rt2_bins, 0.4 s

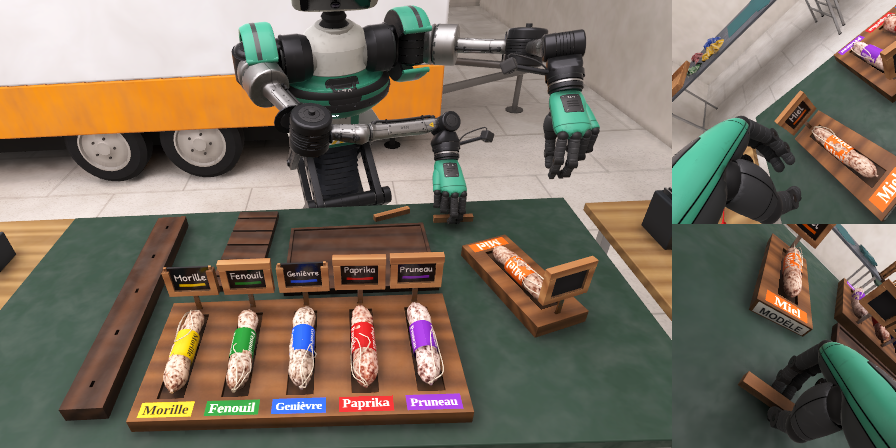R 439 177 836, 2 -2 -100, 97 -24 2, 14, tips 15 32 125, 23 61 126, 6 60 126, -10 40 67, -21 39 60. L 630 268 1049, 1 0 -100, -96 27 -1, 23, tips 15 -28 124, 24 -66 125, 6 -66 125, -10 -40 66, -22 -39 60. Base. Camera 1283 -312 1485, -80 18 -57, 26 96 -5

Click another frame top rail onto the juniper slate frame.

0 128 128 128 128 128 128 255 129 137 125 127 124 126 128 124 126 128 128 126 128 128 126 128 128 128 128 128 128 193 128 128 128 128 128 128 128 128 128 128 128 128 128 128 128 128 128 128
